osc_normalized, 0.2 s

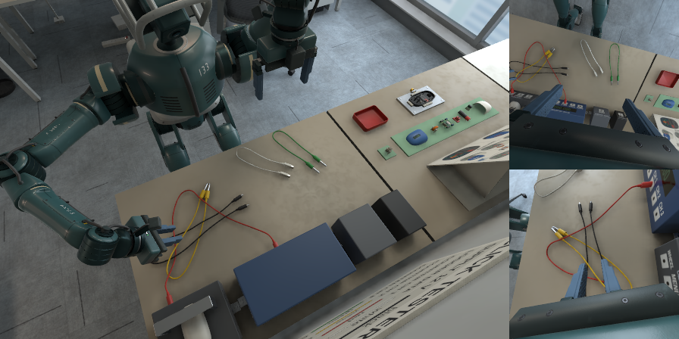R 495 -201 110, -11 56 -82, 98 20 1, 27. L 377 177 386, 0 0 -100, 0 100 0, 110. Base. Camera 769 -85 813, -44 21 -87, 44 90 0

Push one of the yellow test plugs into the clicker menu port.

[-0.093, 0.080, -0.033, -0.003, -0.006, 0.411, 0.52, 0.000, 0.000, 0.000, 0.000, 0.000, 0.000, -1.00, 0.000, 0.000, 0.000]
